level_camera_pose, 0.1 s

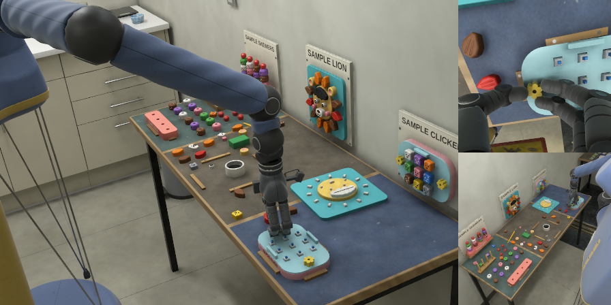R 22 903 1316, -1 100 0, 19 0 -98, 13, tips 0 -21 158, 15 18 160, -15 11 161. Base. Camera 1735, -5 45 89, 99 11 0
R506726579499600500519500402013t500500500i500500500m500500500 B500500500

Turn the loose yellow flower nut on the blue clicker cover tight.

R506726579499600500515500401000t500509495i500493497m500492495
